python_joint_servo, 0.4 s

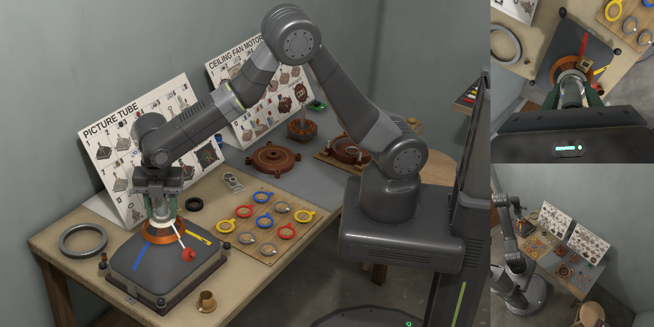R joints -28 47 73 0 60 109, 590 207 187, -1 -1 -100, -99 -16 1, 46. Torso joints 493. Base. Camera 152 1361 1198, 16 -80 -58, -98 -20 0
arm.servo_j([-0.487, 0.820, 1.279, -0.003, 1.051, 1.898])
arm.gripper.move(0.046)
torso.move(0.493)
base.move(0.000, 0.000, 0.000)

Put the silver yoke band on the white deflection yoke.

arm.servo_j([-0.487, 0.821, 1.281, -0.004, 1.049, 1.899])
arm.gripper.move(0.056)
